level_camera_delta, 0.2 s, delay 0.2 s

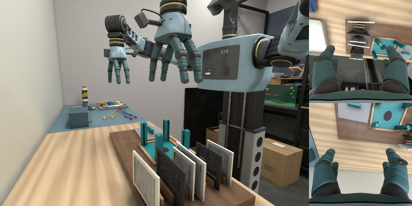R -153 16 671, 0 100 0, 50 0 -86, 112, tips 19 -66 131, 19 66 131, -19 66 131, -19 -66 131. L 42 1 378, 0 100 0, -50 0 86, 112, tips 19 66 131, 19 -66 131, -19 -66 131, -19 66 131. Base. Camera 1174, 0 17 99, 100 0 0

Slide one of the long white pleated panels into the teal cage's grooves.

R504498502500500500500 L504498502500500500500 B511498498
